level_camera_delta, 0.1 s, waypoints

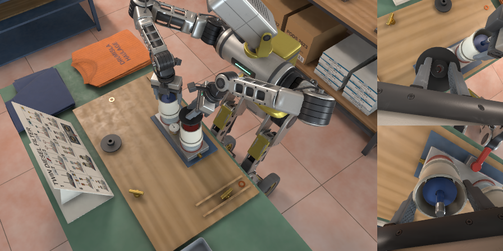R -105 1086 879, 0 100 0, 96 0 -28, 81. L -16 998 747, -57 82 6, 12 1 99, 31. Base. Camera 1262, -2 82 57, 100 2 0

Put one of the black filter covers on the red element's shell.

R500504500500500500490 L500500500500501500490 B500500501
